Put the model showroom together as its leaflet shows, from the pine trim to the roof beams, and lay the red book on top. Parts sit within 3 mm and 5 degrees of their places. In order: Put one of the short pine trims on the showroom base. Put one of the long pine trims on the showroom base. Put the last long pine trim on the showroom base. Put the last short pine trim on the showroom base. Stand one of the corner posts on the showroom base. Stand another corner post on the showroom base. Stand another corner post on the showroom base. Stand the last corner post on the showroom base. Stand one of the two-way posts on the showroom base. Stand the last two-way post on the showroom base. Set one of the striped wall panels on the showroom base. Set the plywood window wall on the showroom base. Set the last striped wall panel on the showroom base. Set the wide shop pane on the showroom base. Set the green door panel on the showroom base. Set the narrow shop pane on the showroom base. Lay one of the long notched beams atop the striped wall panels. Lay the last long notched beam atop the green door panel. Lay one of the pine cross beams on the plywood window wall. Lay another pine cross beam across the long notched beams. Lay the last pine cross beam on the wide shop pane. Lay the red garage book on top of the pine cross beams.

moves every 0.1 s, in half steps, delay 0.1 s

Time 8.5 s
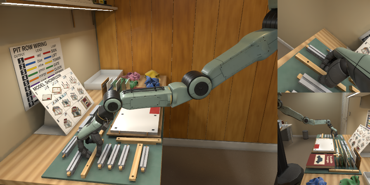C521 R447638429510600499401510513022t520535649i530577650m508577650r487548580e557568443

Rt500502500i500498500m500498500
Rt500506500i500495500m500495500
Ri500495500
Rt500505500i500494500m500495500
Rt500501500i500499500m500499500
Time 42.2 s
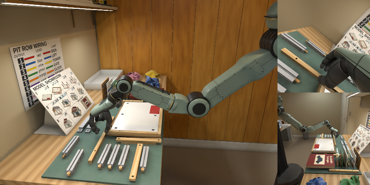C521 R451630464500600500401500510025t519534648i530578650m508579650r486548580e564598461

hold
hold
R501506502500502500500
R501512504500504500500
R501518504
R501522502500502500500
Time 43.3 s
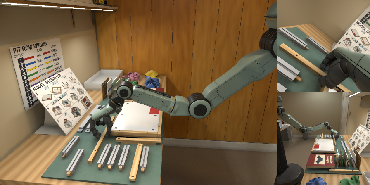C521 R451637465500600500401500513025t519534648i530578650m508579650r486548580e566599461

R500502500
Rt500502500i500499500m500498500
Rt500505500i500496500m500494500
hold
Rt500504500i500496500m500494499
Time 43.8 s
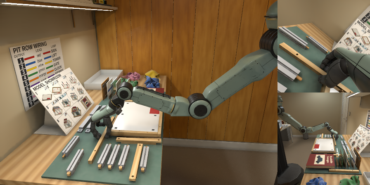C521 R451638465500600500401500513018t519538648i530575650m508574650r486548580e566600461

Rt500504500i500496500m500494499
Rt500504500i500496500m500495500
R500498500t500499500i500496500m500501500
R500490500t500504499i500499500m500498499
R500482500t501513496i499496498m500494497r500501497
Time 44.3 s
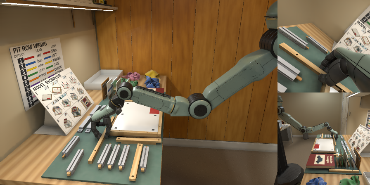C521 R451637465500600500401500513014t519538649i531571650m508571650r486548580e566600461

R500468500t502522493i499492497m499490496r500500496
R501462502t503523492i498490496m499489495
R500464500t502522492m499489495r500500497
R500472500r500500497
R500484500r500500497
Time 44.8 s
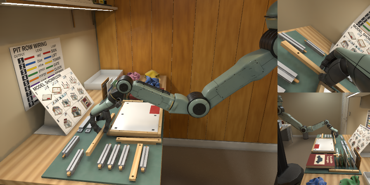C521 R451629465500600500401500513010t520541648i530571650m508571650r486548575e564598461

Ri499489496r500501497
Rt502521493r500501497
hold
Rr500501497
hold
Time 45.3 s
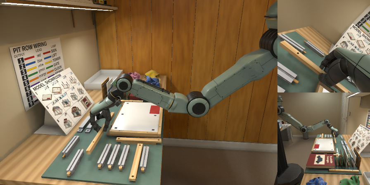C521 R451628465500600500401500513011t520541648i531571649m508571650r486550570e564597461

hold
R509486508r500501498
R518474517
R539470533502500499500
R556476549
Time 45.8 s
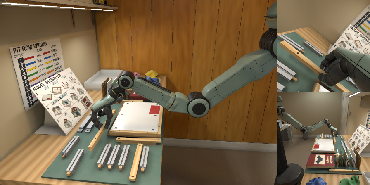C521 R456624469499600501401499513010t520541648i531571649m508571650r486551567e566599463

R571486561502500499500
R578494569502500499500
R581498572502500499500
R583498571502500499500
R583494571504500499500
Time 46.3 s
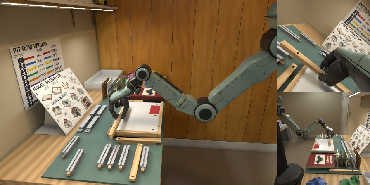C521 R476621487498600503401497513010t520541648i531571649m508571650r486551567e579611471

R583490571
R580486570
R575486568501500497500
R561488556
R544492538501502497500
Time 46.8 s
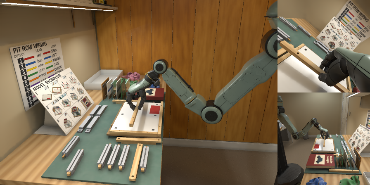C521 R497618506497600505401497513010t520541648i531571649m508571650r486551567e590616478

R523494520
R506498506501500497500
hold
hold
B501500501
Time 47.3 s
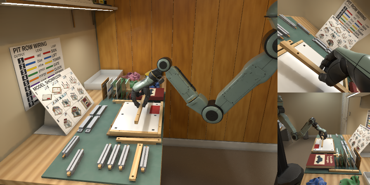C521 R500617508499600505401498513010t520541648i531571649m508571650r486551567e590617479

B508500505
R500500500 B520500513
B532501522
R492506501 B542501530
B549501532
